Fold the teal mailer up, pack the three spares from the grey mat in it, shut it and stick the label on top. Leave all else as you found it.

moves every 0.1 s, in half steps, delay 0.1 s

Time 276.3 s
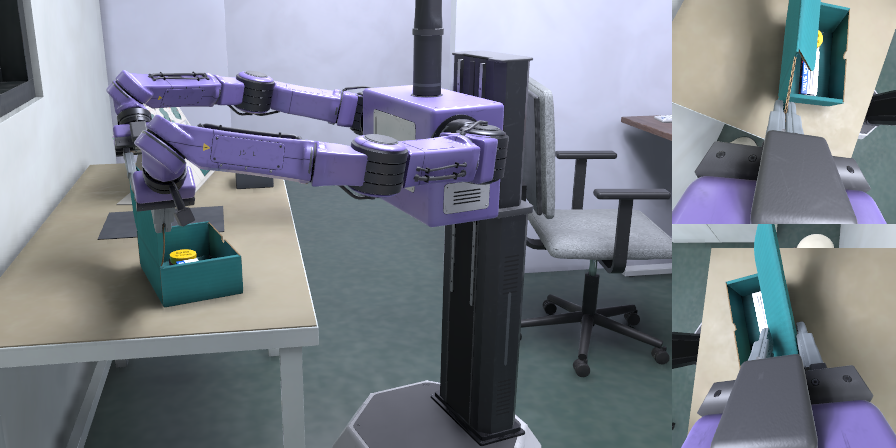C518 R404600617523579443407500463022e449567708 L423605566477579558593500536005e516575550

R500498497500500500500
hold
hold
hold
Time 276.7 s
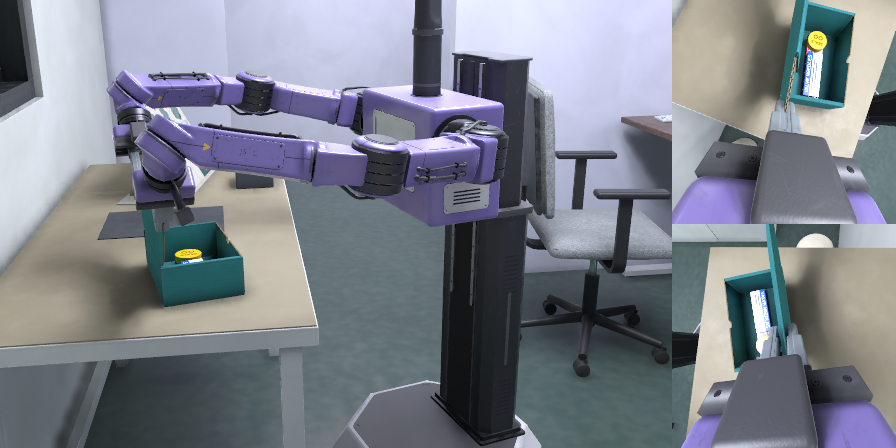C518 R404600617523579443407500463014e450567708 L422604566477578558593501536002e517575549

R496500518500500500506
R490500540
R473502578
R458506607
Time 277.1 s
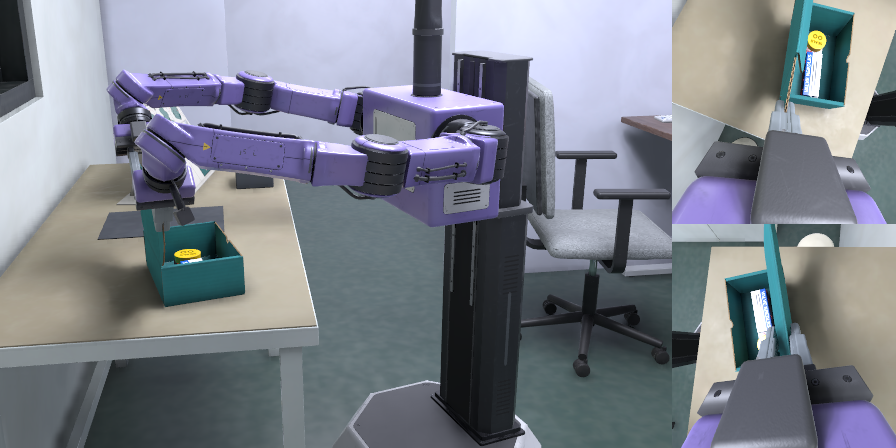C518 R404600618523579443407501463020e449567709 L422604566477578558593501536002e516575549

R444520619e499518566
R444530609e500526553 L502504496
R457528572
hold
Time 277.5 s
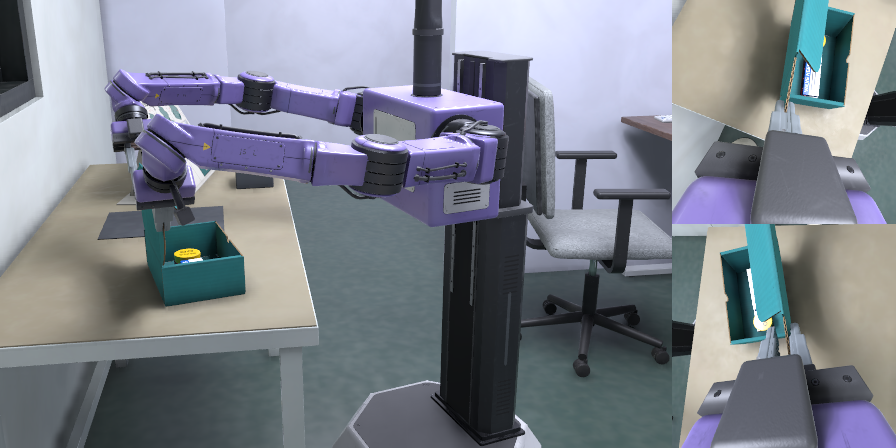C518 R396603638523579443407500463020e449570721 L422604567477578558593501536002e517575549

R490506510
R497502500500500500480
hold
hold
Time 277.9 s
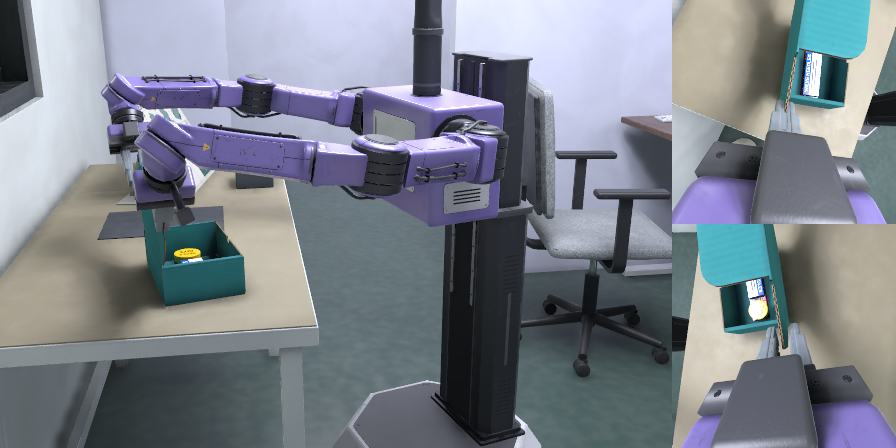C518 R394605640523579443407500463015e449570720 L423604566477578558593501536002e517575549

hold
hold
hold
R504504502500518503500 L508508504497478500500
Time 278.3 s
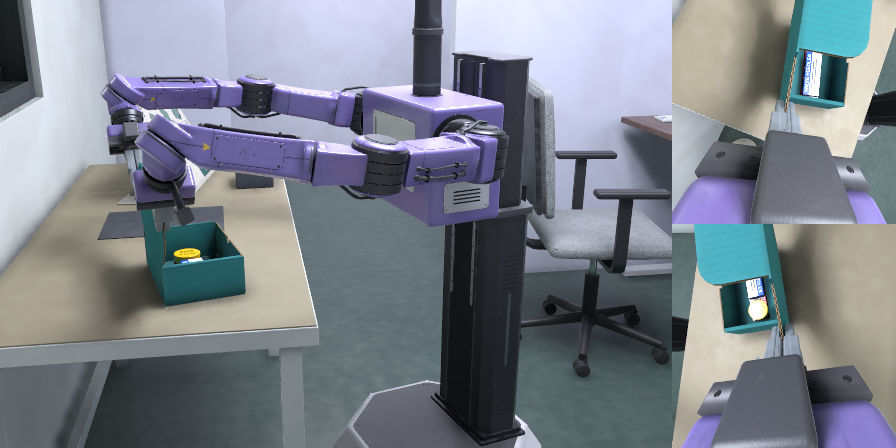C518 R394605640523579443407500463006e449570720 L423604566477578558593500536002e517575549

R510506507500540503500 L516510511497456500500
R523508508500564503500 L526510518498432501500
R533508508498582504500 L532512526498416501500e613490430
R540508503497592502500 L531512532500406503500e605480446
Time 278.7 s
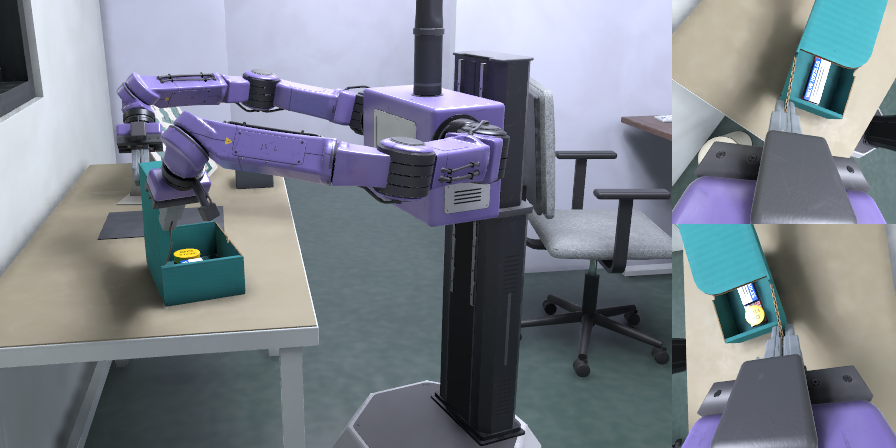C518 R396605641503579438400498493006e452567735 L426604569458578547577503564002e531574538

R546508498495598504500 L530512537501402502500e580468467
R547510490494598502500e538444544 L526512541501402502500e548456487
R546510481494596502500e531424504 L520512543504404502500e514448505
R541510474493596500500 L511512544504406502500e481444522
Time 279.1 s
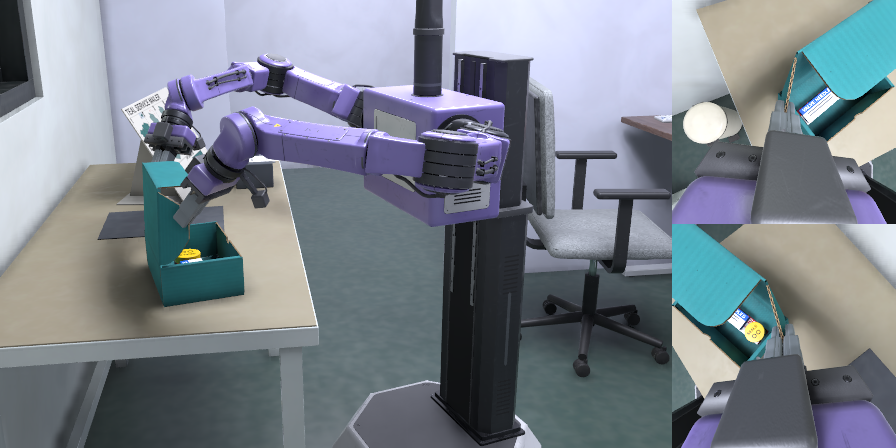C518 R404605641467577445412497548006e459558745 L431605575436575515528504596002e543568534

R536510471493594500500 L506512545506408501500e455438536
R527508470494590502500 L500512543506416501500e436442548
R520508473494580502500 L496510538504424502500e431446554
R512506476494564502500 L494510529504440502500
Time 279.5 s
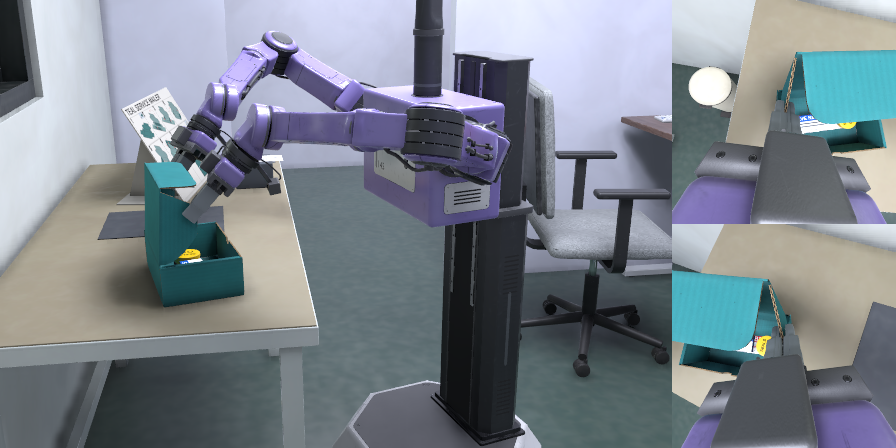C518 R409606637445575463443499582006e461547737 L432605581433573486482502598002e537560538

R508508481495546504500 L495510524504456502500
R511514492492528513500 L505516516498476511500
R520522503489514528500 L516526515491490524500
R527532510482506543500 L528536514483498540500e504518489
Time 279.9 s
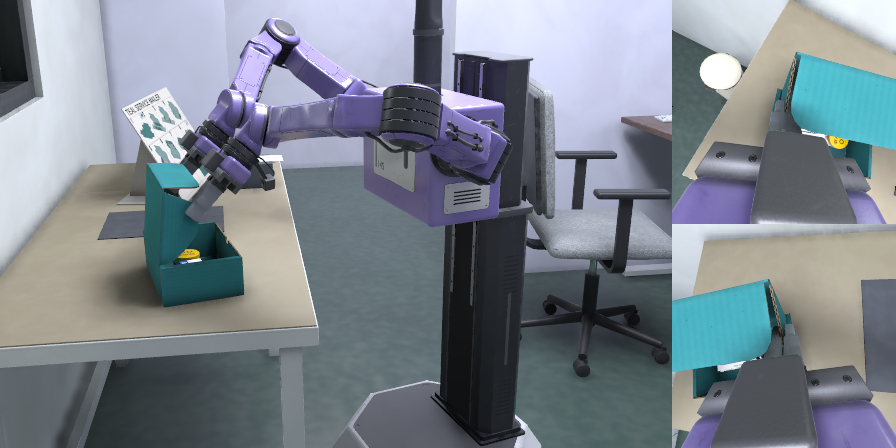C518 R411607634433570476466501594006e463538725 L432606584434569470458499591002e529554546

R534540515478502551500 L535542516479500548500e496530488
R535544514476500555500 L535546516477500552500e484540492
R533544510476498555500e463544458 L532546516477500552500e473546500
R528542507477498550500e453566458 L525542514479500548500e466552505
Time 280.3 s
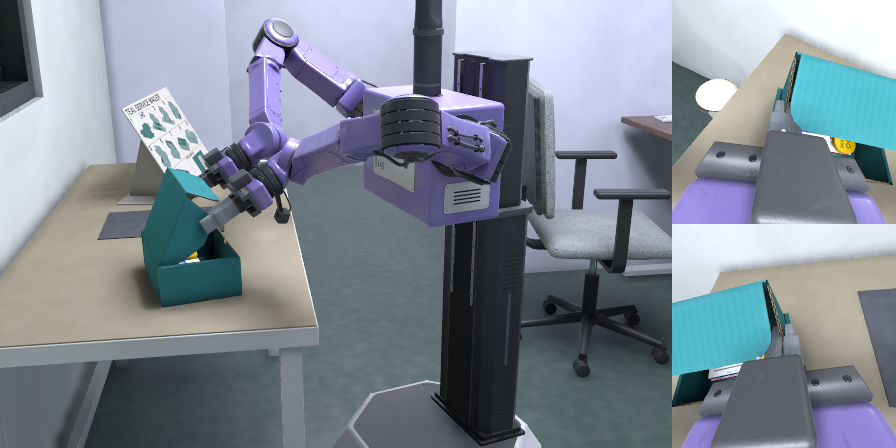C518 R417613637416545470467501595006e463539722 L437613586418544463458498591002e529558544

R522536506478498544500e450584467 L520536513481500542500
R517524502486498531500e463568480 L513524510487502530500
R511514502
R506504501498500507500
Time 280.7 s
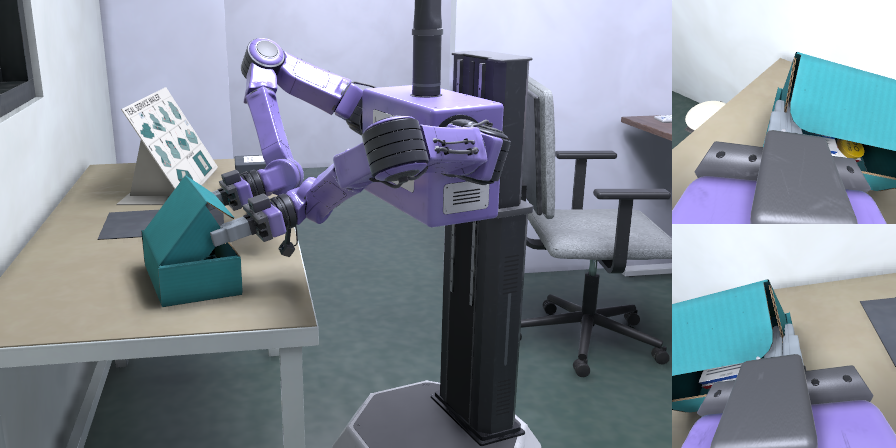C518 R420619638408520466466504594005e455551717 L440619588410519460459496591002e524568545

hold
hold
hold
L501500502499500498520
hold
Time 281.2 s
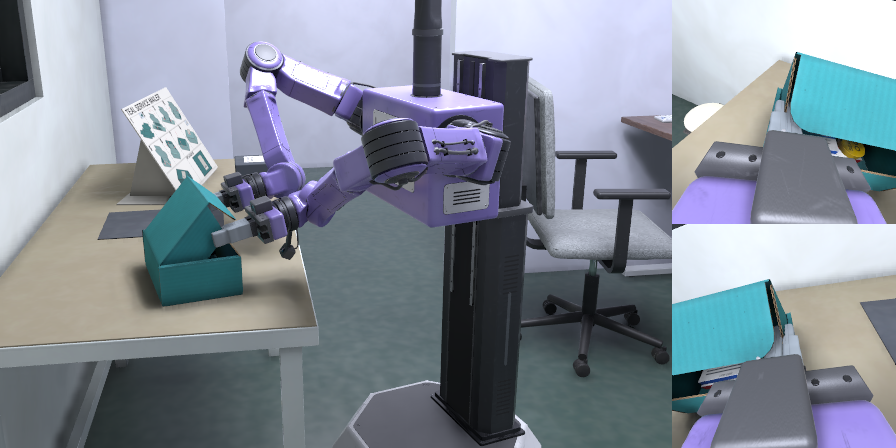C518 R420619638408520466466504594005e454552716 L440619588410519460459496591002e523568545

hold
L500500500500500500500
L507498502
L524494509
L545490514
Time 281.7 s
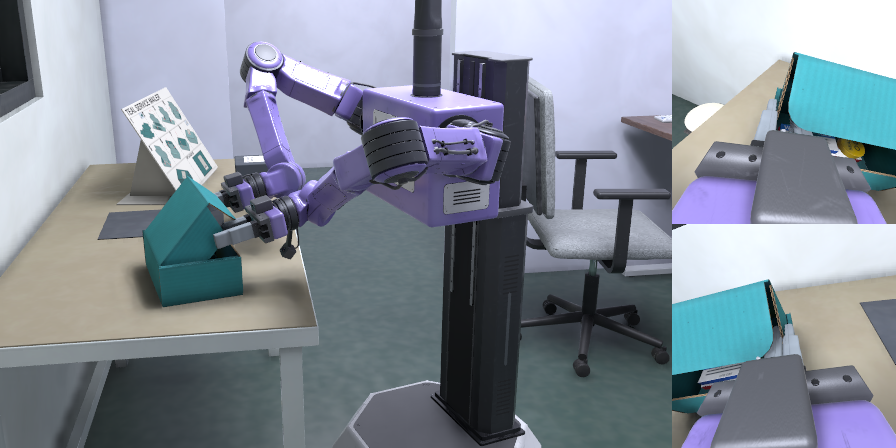C518 R420619638408519466466503594005e454552716 L441619588410519460459497591022e523568545

L562484519
L561480502496502491500
L550476470486506471500
L532466439476510448500
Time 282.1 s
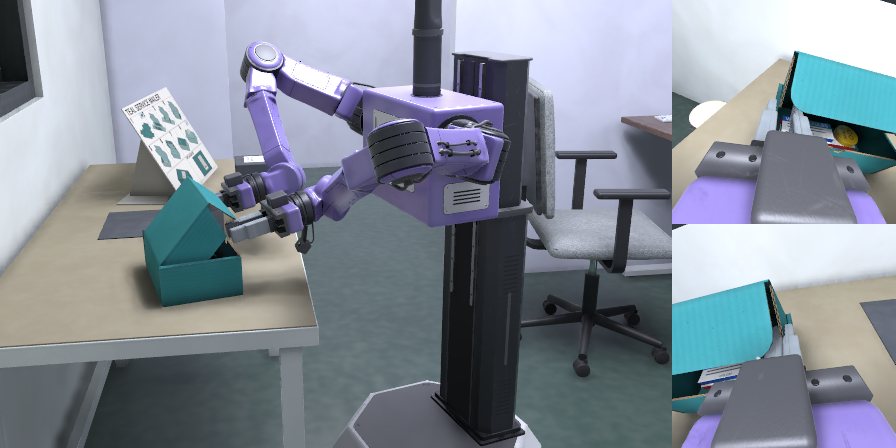C518 R420619638408519466466503594005e454552716 L449616591410520461460497591022e526567543

L520452430469518428500
L510434443466528418500e618420484
L499418466468536414500e590430500
L488410491471544414500
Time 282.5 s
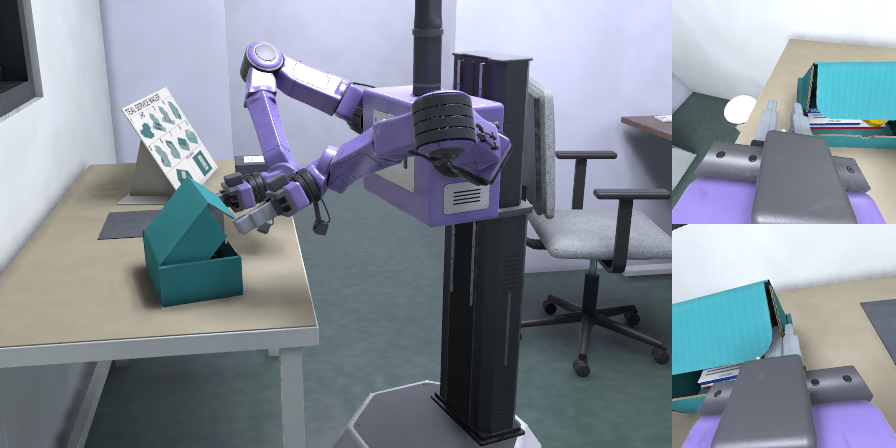C518 R420619638408519466466503594005e454552716 L454610580418544463471525592022e544554538

L476410515475550416500
L469424538479556418508
L463446560483562420500e423458558
L458470577490566423529e400478563
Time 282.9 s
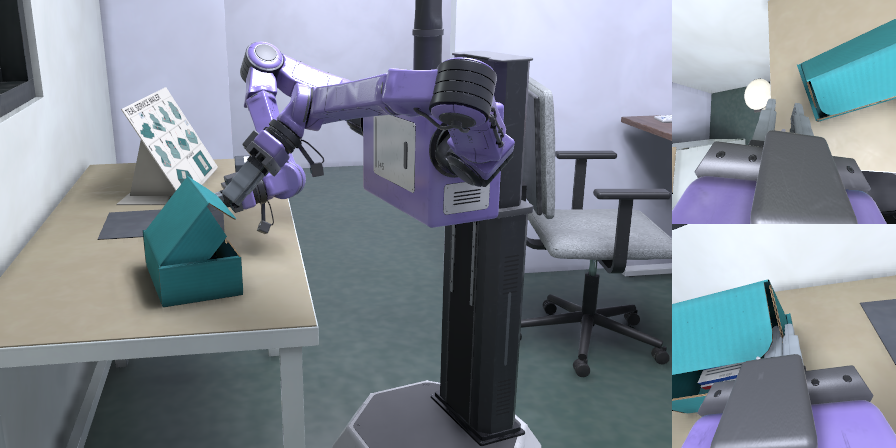C518 R420619638408519466466503594005e454552716 L451595580438574472514545588030e548543542

L454488585494570425500e384496569
L453498588500572427517e378510577
L453502588507576432500e376524585
L455506586512572439500e384534592
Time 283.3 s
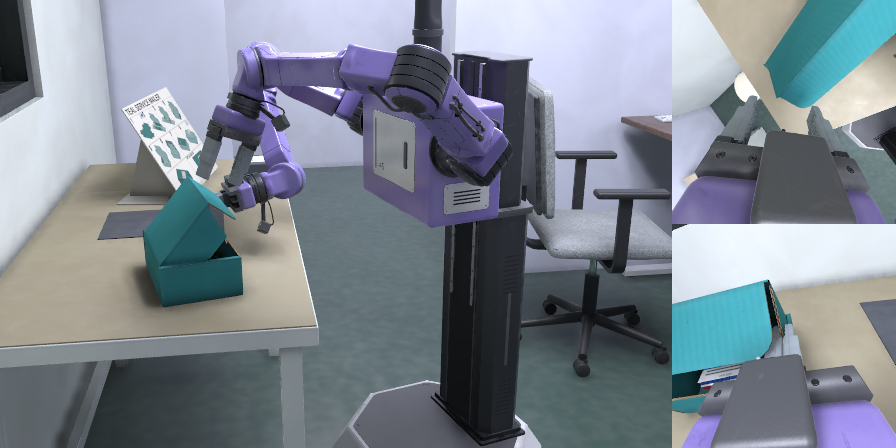C518 R420619638408519466466503594005e454552716 L443591593468594485563533570076e530541554

L455512584514562449500e395540596
L458524577514546465500e414540589
L464546565508526481500e438540564
L475558546e462536536
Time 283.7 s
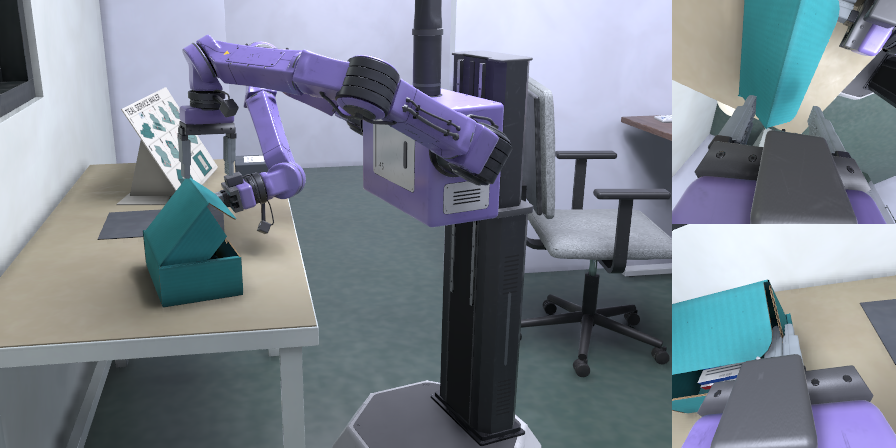C518 R420619638408519466466503594005e454552716 L435594609499600499592501540076e509548573

L486560525
L494544509
L498526501
hold
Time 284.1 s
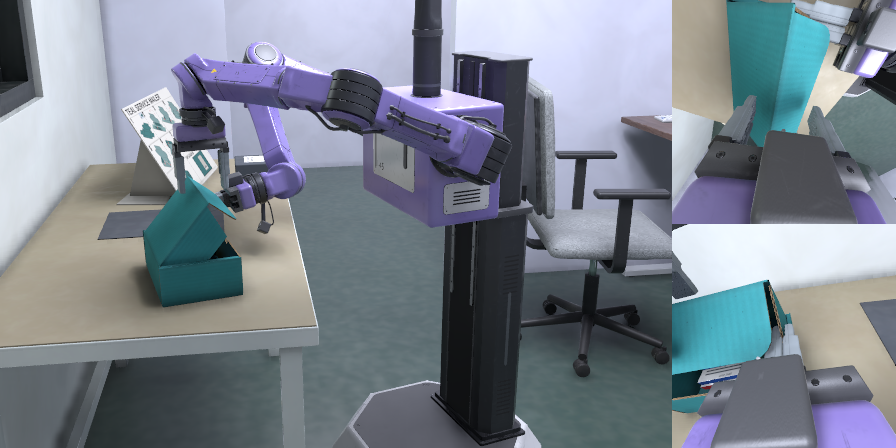C518 R420619638408519466466503594005e454552716 L433603614500600500593500537076e507552575

hold
hold
R499500498500500500517 L496506495
L494510489
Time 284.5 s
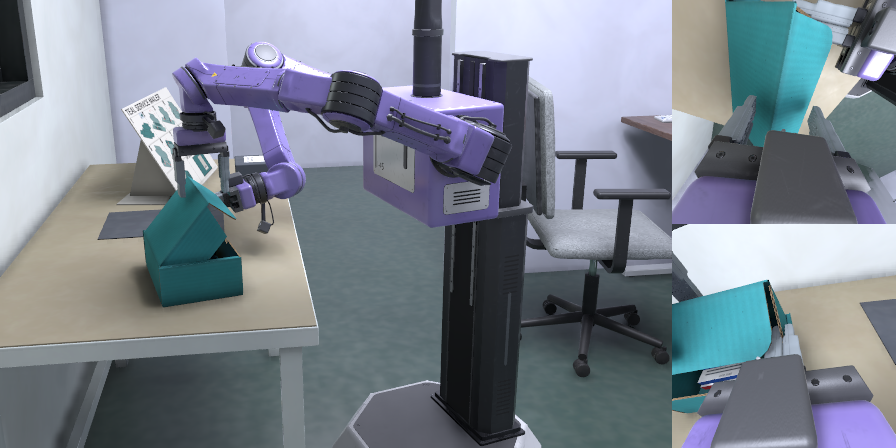C518 R420619638408519466466503594008e454552716 L433603614500600500593500537076e507552574

L494510489
R503500500
R520498507e494514515
R540496517e487530532 L499504498500500500493
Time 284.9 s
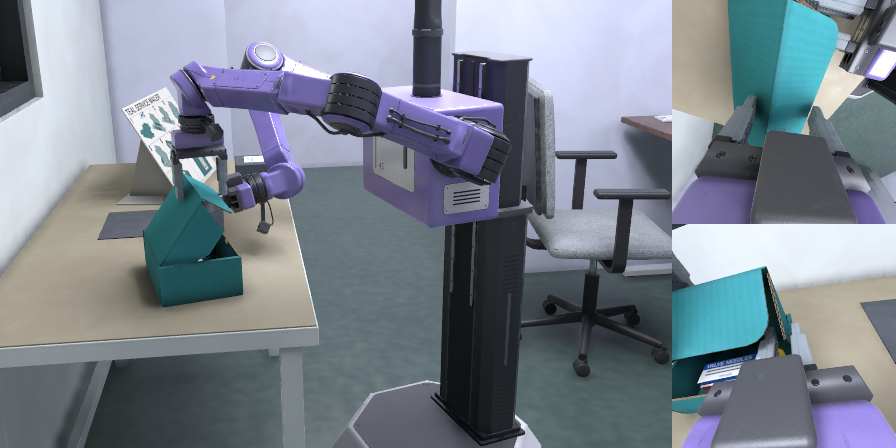C518 R420619638408519466466503594022e454552716 L432605613500600500593500537076e507553574

R559494528e482550549 L496514498
R560492537500500500500e483560560 L492526496499502498500
R532492546501500494500e496546581 L492526496
R494494555504500485500e516512598 L493520498498502501491
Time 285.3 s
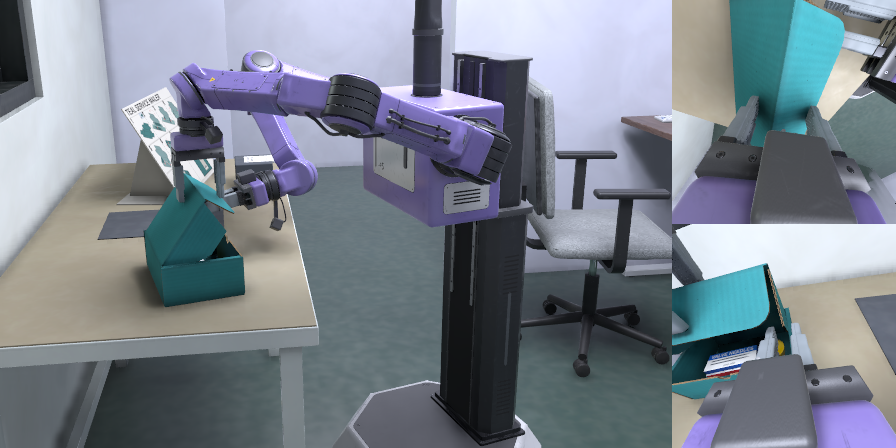C518 R429618641408520466466503594022e452558723 L432606612500600500593500537069e506554574

R463496560511502464500e541476614 L503524500495500514500
R452498563518502447500 L511536504489500528494
R451496562521502434500 L514546505484500539500
R454496559520504430500 L514548505482500543497e531490454
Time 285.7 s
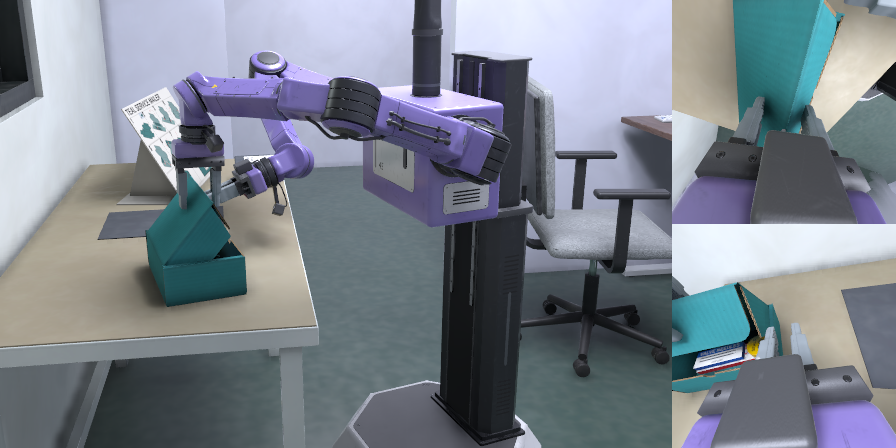C518 R425618651412536469468504595022e457558740 L431610612493600497593507537055e507554571

R449494556519504428500 L511546504484500539500
R447492552520504427500e530486537 L510544503486500535500
R442486549520504427500e514484509 L508540504489502528500
R442482546522506426500e497480480 L508538504491502522504
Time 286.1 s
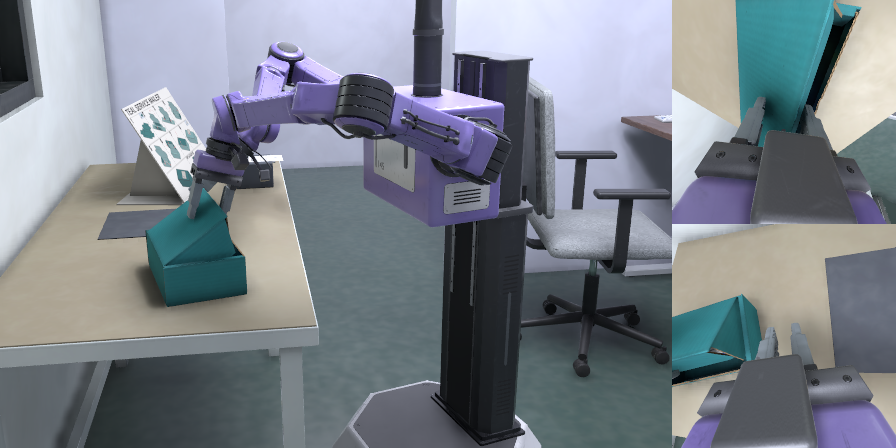C518 R416617663437575478473505596022e467554754 L433618613467594487587535534052e513552564

R442478543523506428500e482478453 L514534505500500500500
R443478540525506426500e471478432 L519528506507500480503
R443478540525506426500e461484412 L520526507514500462500
R445478534520506433504 L519526508518500457500
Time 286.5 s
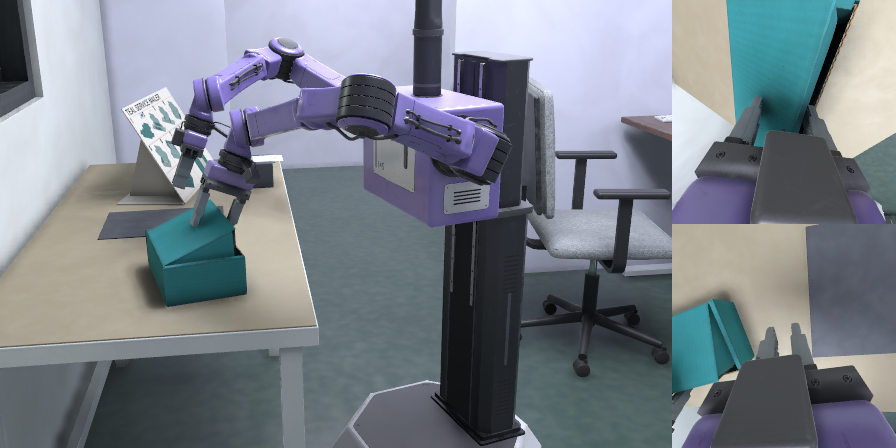C518 R407614670468594490478503597022e464551748 L435623614465593486586538534060e512553564

R459484508493510458500 L515524506519500456500
R476494481465516484500 L512522506519500458500
R490502463442522503500 L508518504514500465500
R494504455434526512500 L505514504511500474503
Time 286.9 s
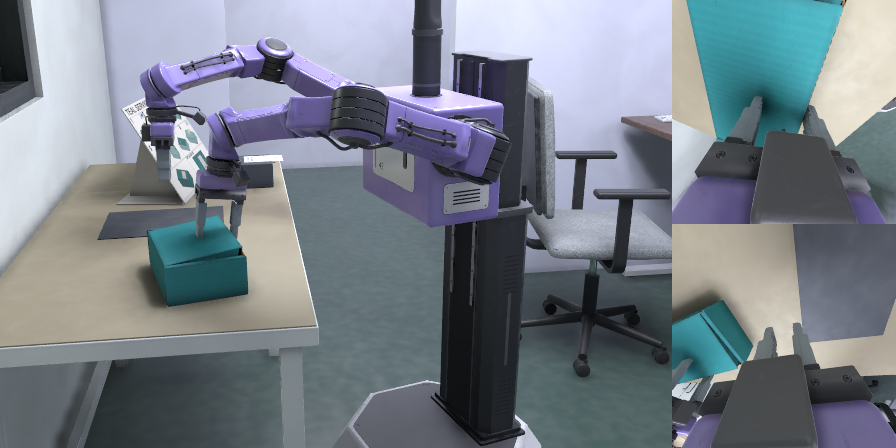C518 R399611672496599486486513598026e460552741 L438627615491600497593510536060e508558566

R496504451431526512500 L502510503
R494504449430524510500 L499500498
R494504449428522507500e519566568 L488470487507500502500
R494504449426522505500e518570561 L474434469512498513460
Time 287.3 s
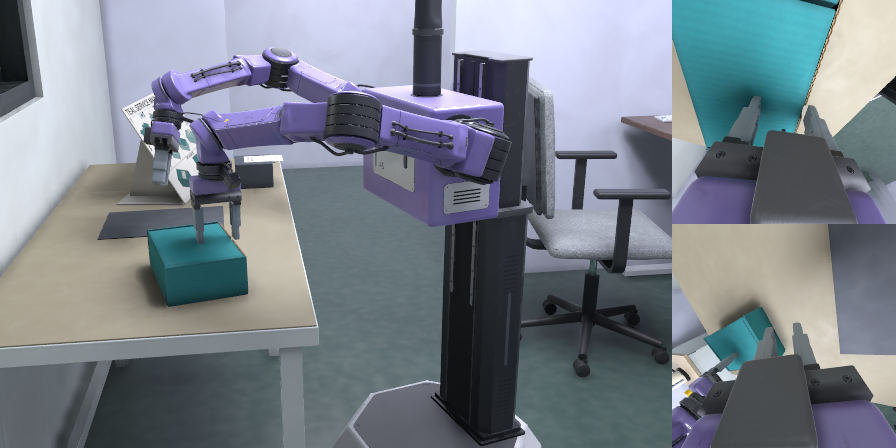C518 R398612664486586451497549587026e463561753 L438628615499600500593501536063e507560567

R496506448427520502500 L461416444517498520460
R498504447426518501500 L454420422520498523460e535500446
R496502448424516499500 L451434404520498523473e530512447
R494502452426514498500 L450446400518498521500e531516452
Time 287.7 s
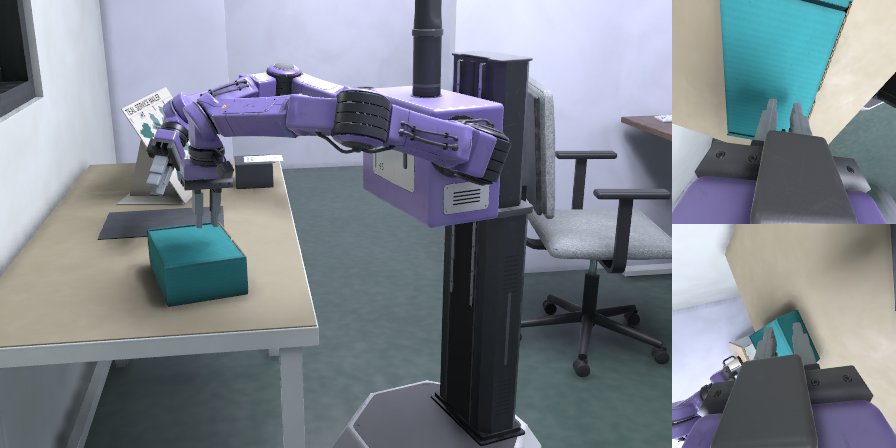C518 R397613655478559423504580560026e465572760 L432616606489599510592507538003e513559559

R492504463439512498500 L457458412516498518500e525514464
R494504475453510498500 L468470434511498514500e515512476
R498500487472508499500 L481482462
hold
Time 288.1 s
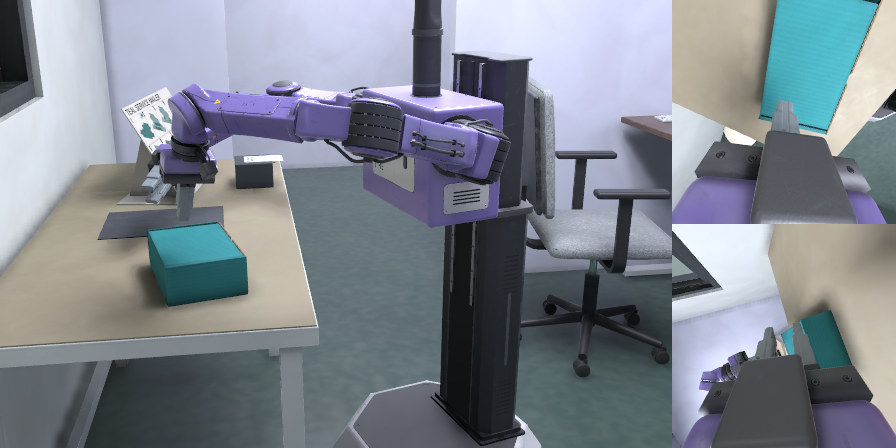C518 R396614649474533410507594533026e465581761 L425609593480596518591512539000e515561555

L496496495501500502500
hold
hold
hold
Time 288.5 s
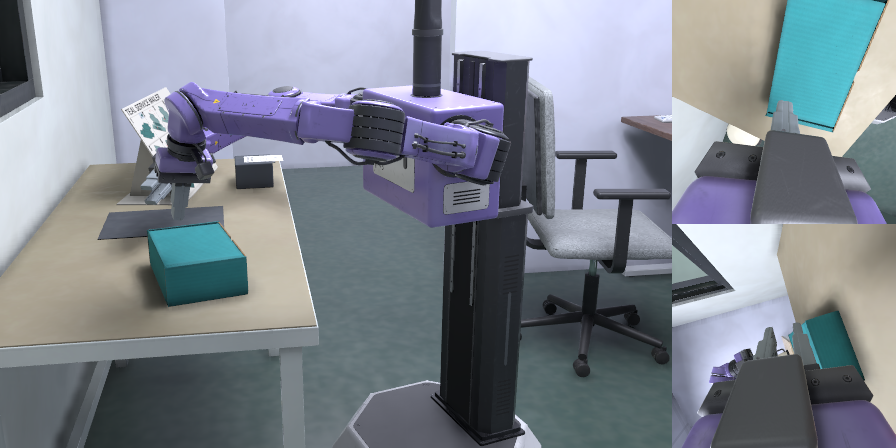C518 R396614648472528408508596527026e465583762 L424608591478596519591513540000e516561554

B500500498
R500500500 B500500492
B500500483
B500500473
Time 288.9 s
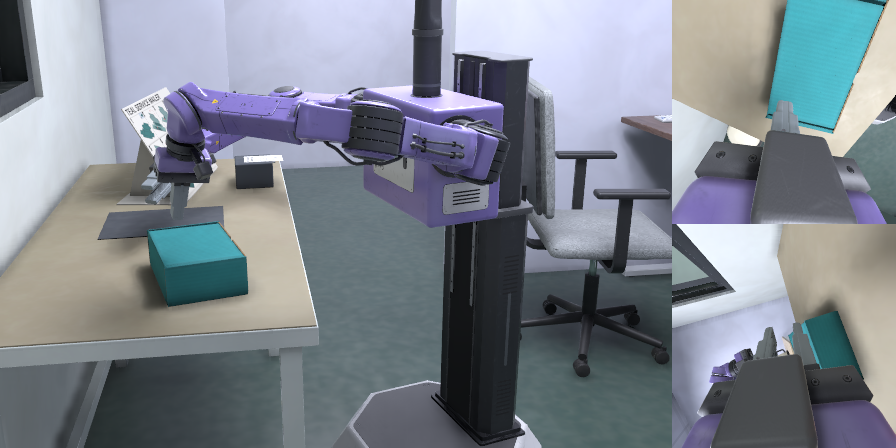C518 R396614650471528409509596526026e466584762 L423608592478596519591513539000e515561554

R500500503 L500500503 B500500464
L500500503 B500500456
R500500503 L500500503 B500500449
B500500442
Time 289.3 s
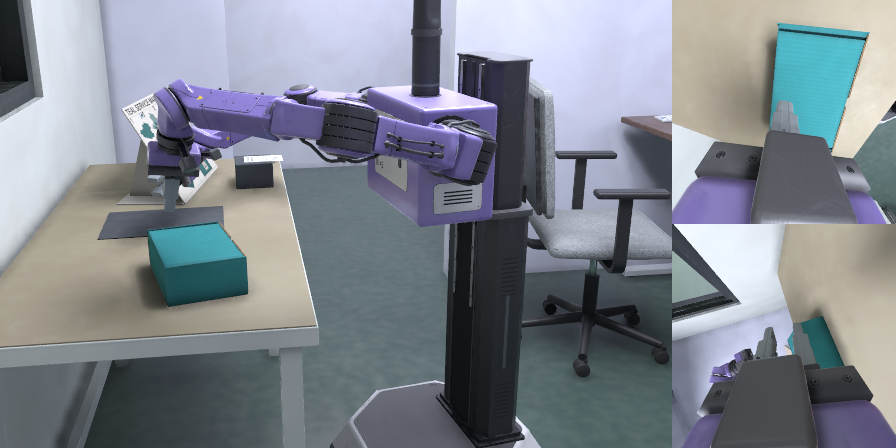C518 R395614672459528413512596525026e480584774 L415608611481596522596513526000e501561562

R500500503 L500500503 B500500435
L500500503500502500500 B500500429
B500500424
R501500502 B500500420
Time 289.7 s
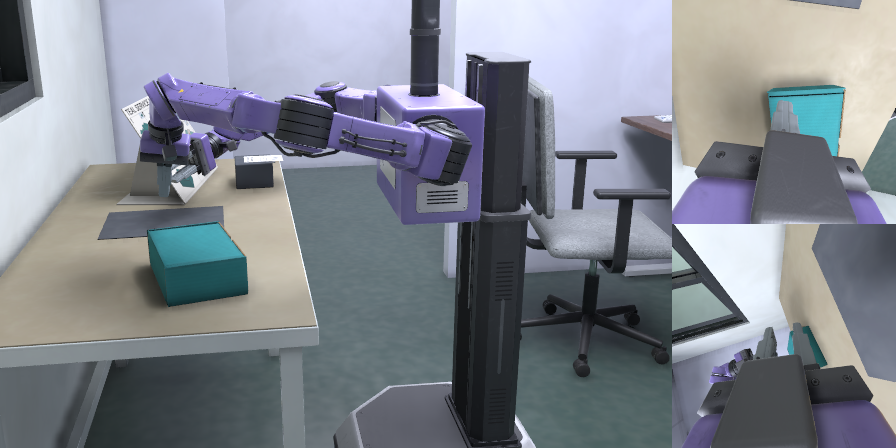C518 R399614700445528421516596523026e497584785 L408608637485596525599513509000e486561571

B500500417
B500500415
R503498500 L501498502 B500500413
B500500413
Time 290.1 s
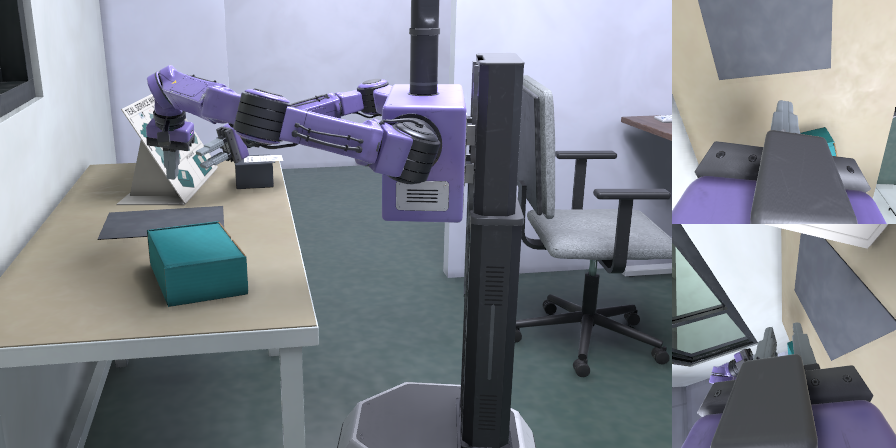C518 R412614738428528437521596518026e527584796 L406608674491596528598513485000e467561592

B500500415
B500500417
B500500419
B500500423
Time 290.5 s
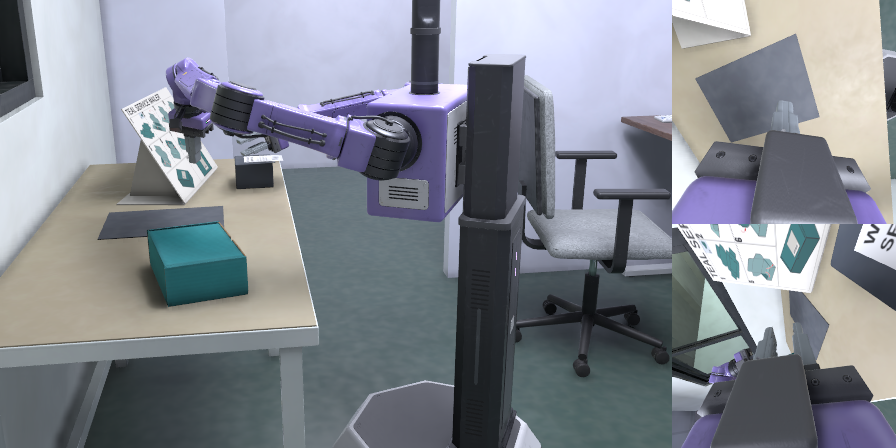C518 R438614775413528459525596512026e568584800 L414608716499596529590513459000e449561623

B500500429
R499500498 L500500497 B500500434
B500500440
B500500448
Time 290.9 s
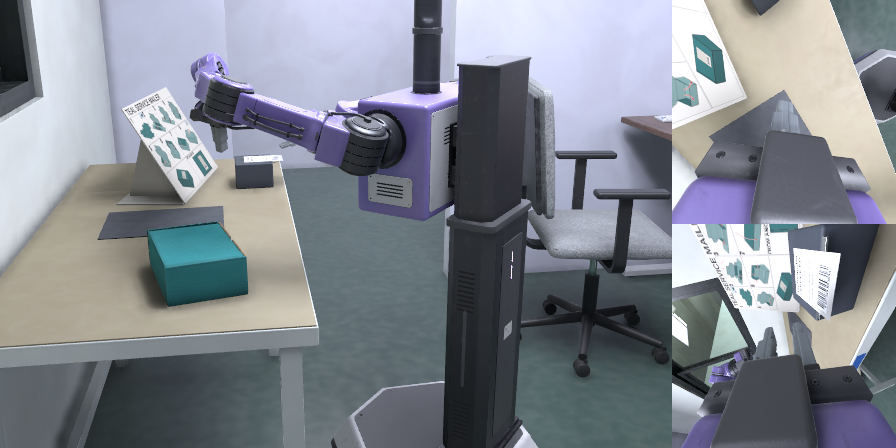C518 R462614797407528476527596507026e595584796 L427608743505596529581513442000e443561645

L499500498 B500500456
R499500498 B500500464
L498500497 B500500473
R496500498 B500500482
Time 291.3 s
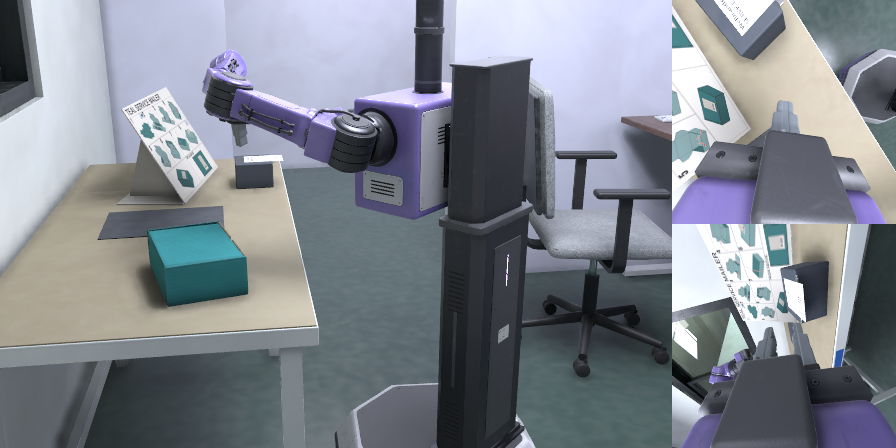C518 R477614806405528487527596504026e609584791 L436608757508596528574513434000e442561658

B500500491
R496498498 L498500497500498500500
hold
hold
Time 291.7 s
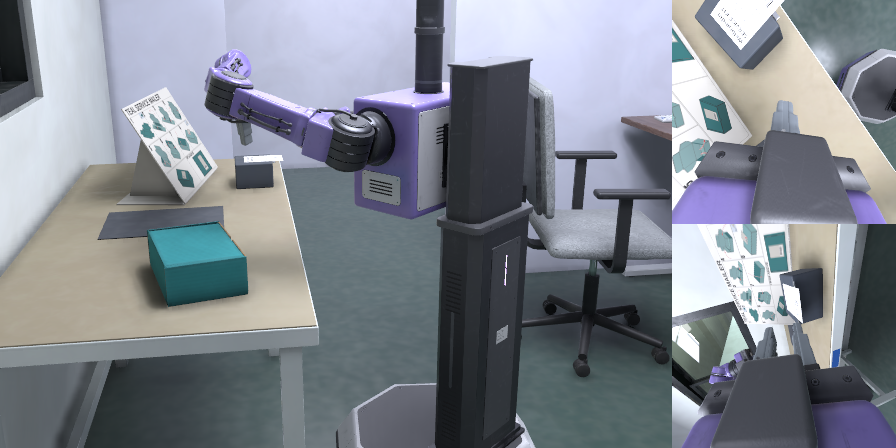C518 R479614808405528488528596503026e610584791 L438608759508596528573513433000e442561660

hold
R478522494498498511500
R458546487497498522500
R440568483496498531500
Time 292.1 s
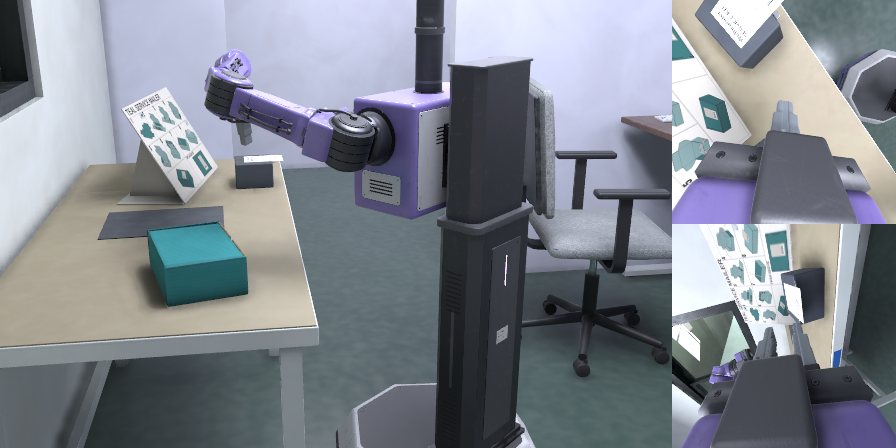C518 R477615807404525487525597503026e610584791 L438608758508596528573513433000e442561660

R435572484495500534500
R429562486496500525500
R426550485
R430530487
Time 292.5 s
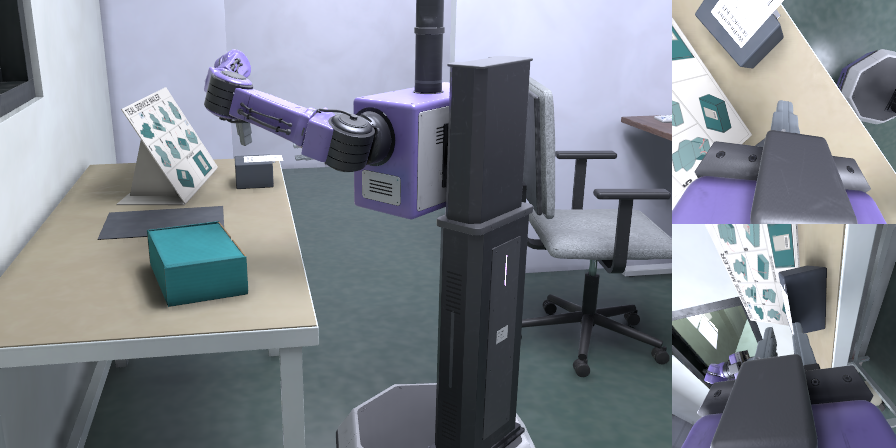C518 R464627804401508486508600501026e597605790 L438608758508596528573513433000e442561660

R442518489500502503500 L500500500
R454506492 L500500500
R465502494
R478500497
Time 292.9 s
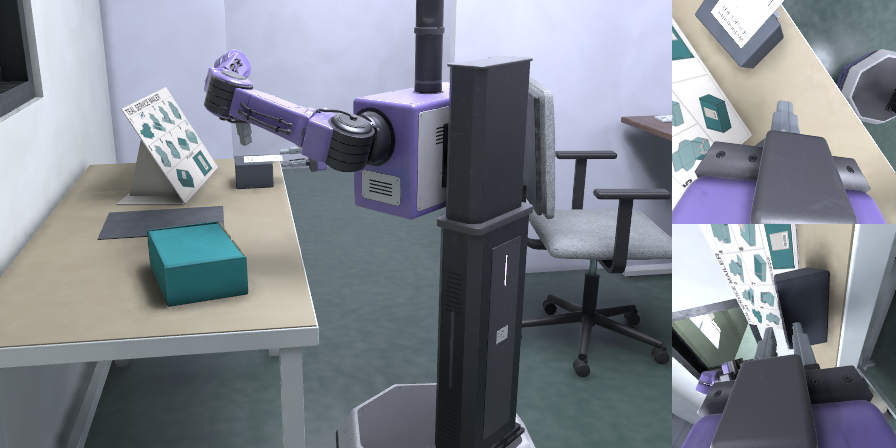C518 R456629803401507486507600501026e590608789 L437608758508596528573513433000e442561660

R488500497500500500474
hold
hold
hold
